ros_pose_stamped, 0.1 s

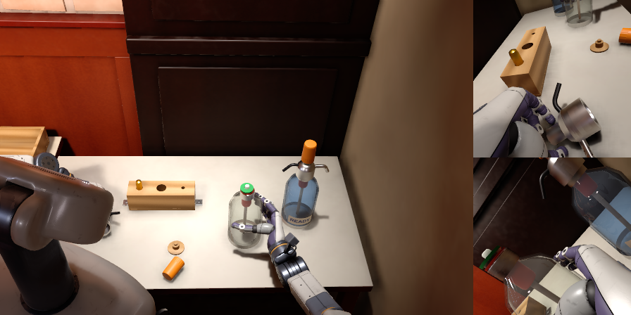R 626 -65 871, 7 100 0, 100 -7 0, 96, tips 15 -13 122, 21 109 122, 4 110 123, -12 111 119, -28 109 99. L 473 342 778, -21 -27 -94, -79 61 0, 21, tips 15 -22 124, 15 -72 125, 6 -43 74, -10 -40 66, -21 -39 60. Base. Camera -170 -382 1884, 66 30 -69, 44 -90 4
right_pose: {position: {x: 0.6257, y: -0.0654, z: 0.8714}, orientation: {x: -0.517, y: -0.483, z: -0.518, w: 0.481}}
right_gripper: {position: 0.0960}
right_thumb: {thumb_x: 0.0152, thumb_y: -0.0126, thumb_z: 0.1218}
right_index: {index_x: 0.0210, index_y: 0.1092, index_z: 0.1223}
right_middle: {middle_x: 0.0040, middle_y: 0.1103, middle_z: 0.1229}
right_ring: {ring_x: -0.0125, ring_y: 0.1112, ring_z: 0.1193}
right_little: {little_x: -0.0281, little_y: 0.1087, little_z: 0.0989}
left_pose: {position: {x: 0.4728, y: 0.3424, z: 0.7781}, orientation: {x: 0.435, y: -0.884, z: 0.076, w: 0.155}}
left_gripper: {position: 0.0210}
left_thumb: {thumb_x: 0.0154, thumb_y: -0.0218, thumb_z: 0.1243}
left_index: {index_x: 0.0153, index_y: -0.0725, index_z: 0.1249}
left_middle: {middle_x: 0.0065, middle_y: -0.0431, middle_z: 0.0739}
left_ring: {ring_x: -0.0099, ring_y: -0.0400, ring_z: 0.0661}
left_little: {little_x: -0.0215, little_y: -0.0389, little_z: 0.0598}
base: {forward: 0.0000, left: 0.0000, turn_left: 0.000}

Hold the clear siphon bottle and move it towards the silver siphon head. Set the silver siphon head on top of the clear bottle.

right_pose: {position: {x: 0.6251, y: -0.0610, z: 0.8717}, orientation: {x: -0.518, y: -0.482, z: -0.518, w: 0.481}}
right_thumb: {thumb_x: 0.0154, thumb_y: -0.0170, thumb_z: 0.1205}
right_index: {index_x: 0.0210, index_y: 0.1102, index_z: 0.1223}
right_middle: {middle_x: 0.0040, middle_y: 0.1119, middle_z: 0.1224}
right_ring: {ring_x: -0.0126, ring_y: 0.1117, ring_z: 0.1192}
right_little: {little_x: -0.0281, little_y: 0.1086, little_z: 0.0990}
left_pose: {position: {x: 0.4729, y: 0.3419, z: 0.7788}, orientation: {x: 0.435, y: -0.884, z: 0.077, w: 0.154}}
left_gripper: {position: 0.0168}
left_thumb: {thumb_x: 0.0154, thumb_y: -0.0247, thumb_z: 0.1243}
left_index: {index_x: 0.0153, index_y: -0.0703, index_z: 0.1249}
left_middle: {middle_x: 0.0065, middle_y: -0.0432, middle_z: 0.0740}
left_little: {little_x: -0.0210, little_y: -0.0386, little_z: 0.0591}
